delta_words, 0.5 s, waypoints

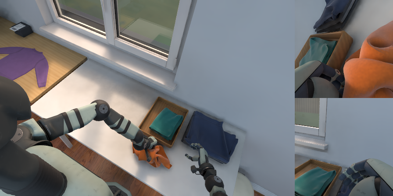R 267 819 295, -52 70 49, 54 -18 82, 40, tips 12 13 104, 18 65 105, 3 65 105, -11 66 102. L 90 1015 379, -5 100 -2, -76 -5 -65, 0, tips 15 -41 100, 18 -50 106, 4 -37 100, -10 -42 102. Base. Camera 1028, 5 80 60, 100 -7 0

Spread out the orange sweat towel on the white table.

R right 0 open 1t500500500i500500500m500500500r500500500 L left 3 up 13 near 1 tipaway 0t502481490i498524490m499499501r500502500
